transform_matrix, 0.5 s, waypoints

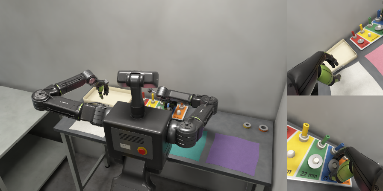R 520 7 34, -1 1 -100, 97 -26 -1, 40, tips 15 18 124, 23 73 125, 6 74 125, -10 43 56, -22 42 51. L 378 396 161, 0 0 -100, -100 1 0, 29, tips 15 -25 125, 24 -68 125, 6 -69 126, -10 -40 66, -21 -39 60. Base. Camera -885 -416 1172, 76 32 -57, 36 -93 -5
right matrix: 0.256 0.967 -0.009 0.520 0.967 -0.256 0.005 0.007 0.003 -0.010 -1.000 0.034; gripper: 0.040; thumb: 0.015 0.018 0.124; index: 0.023 0.073 0.125; middle: 0.006 0.074 0.125; ring: -0.010 0.043 0.056; little: -0.022 0.042 0.051
left matrix: -0.007 -1.000 0.001 0.378 -1.000 0.007 -0.003 0.396 0.003 -0.001 -1.000 0.161; gripper: 0.029; thumb: 0.015 -0.025 0.125; index: 0.024 -0.068 0.125; middle: 0.006 -0.069 0.126; ring: -0.010 -0.040 0.066; little: -0.021 -0.039 0.060
base: 0.000 0.000 0.000

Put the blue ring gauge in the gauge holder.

right matrix: 0.256 0.967 -0.009 0.520 0.967 -0.256 0.006 0.007 0.003 -0.010 -1.000 0.024; gripper: 0.025; thumb: 0.017 0.041 0.119; index: 0.022 0.062 0.123; middle: 0.005 0.064 0.122; ring: -0.010 0.044 0.056; little: -0.021 0.042 0.051
left matrix: -0.007 -1.000 0.001 0.378 -1.000 0.007 -0.002 0.396 0.002 -0.001 -1.000 0.161
